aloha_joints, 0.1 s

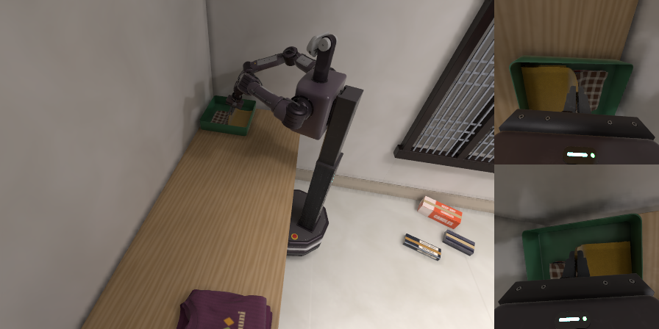R joints 97 26 -123 61 -55 -3 22, 702 -280 149, 39 -19 -90, -89 -32 -31, 3. L joints 100 -11 -124 57 -61 8 91, 619 -46 157, 32 6 -95, 89 32 32, 3. Torso joints 766. Base. Camera -242 1184 1145, 36 -61 -70, -85 -52 2
[1.748, -0.184, -2.165, 0.999, -1.063, 0.145, 1.594, 0.03, 1.697, 0.452, -2.145, 1.062, -0.964, -0.060, 0.387, 0.03, 0.766, 0.000, 0.000, 0.000]

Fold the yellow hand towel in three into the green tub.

[1.713, -0.184, -2.146, 0.980, -1.074, 0.132, 1.575, 0.00, 1.679, 0.451, -2.151, 1.055, -0.962, -0.055, 0.382, 0.00, 0.766, 0.000, 0.000, 0.000]
